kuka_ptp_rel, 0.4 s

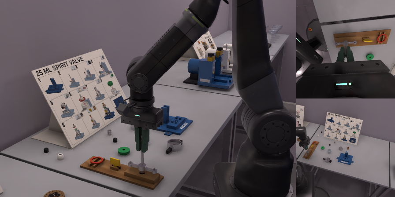R joints 1 23 114 0 43 -65, 388 -72 109, 0 0 -100, 90 -44 0, 7. Torso joints 455. Base. Camera 350 811 578, 2 -94 -34, -100 -2 0

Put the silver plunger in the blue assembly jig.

PTP_REL {A1 10.71, A2 -3.23, A3 -1.56, A4 -0.19, A5 4.63, A6 3.51}
GRIP(0.0)
